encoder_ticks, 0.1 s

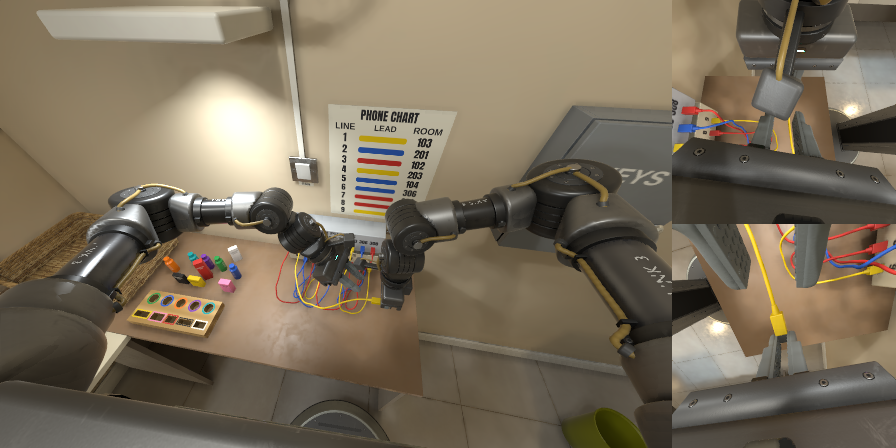R joints 90 12 -109 112 -72 -7 102, 421 -91 986, 0 0 -100, 100 -5 0, 10. L joints 75 28 -90 111 -46 -1 60, 437 -8 1044, -9 -68 -73, -97 24 -10, 25. Torso joints 874. Base. Camera 131 10 1571, 69 9 -72, 12 -99 0
3067,2185,803,3326,1228,1963,3207,10,2901,2369,1021,3311,1519,2038,2734,25,874,0,0,2048

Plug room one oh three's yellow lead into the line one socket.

3067,2185,803,3325,1228,1963,3206,0,2835,2361,1034,3312,1578,1989,2783,25,874,0,0,2048
